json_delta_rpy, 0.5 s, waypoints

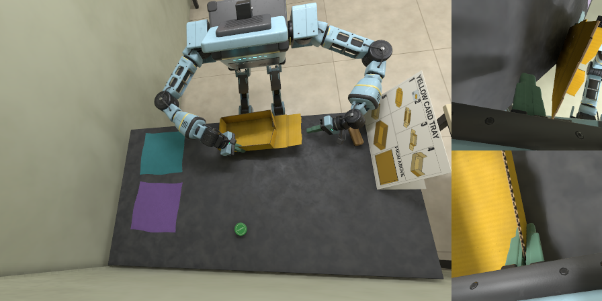R 558 -76 847, 3 62 -78, 100 -6 0, 2. L 478 256 847, -4 -87 -49, -3 -49 87, 0. Base. Camera 1021 102 2036, -36 -20 -91, -2 98 -21

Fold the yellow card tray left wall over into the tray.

{"right": {"rotation": {"roll": 0.0, "pitch": 0.1, "yaw": 0.0}, "grip": 0.00}, "left": {"position": {"x": -2.3, "y": -50.9, "z": -12.0}, "rotation": {"roll": -1.4, "pitch": 0.1, "yaw": 0.0}}, "base": {"forward": -0.1, "left": 0.0, "turn_left": 0.0}}
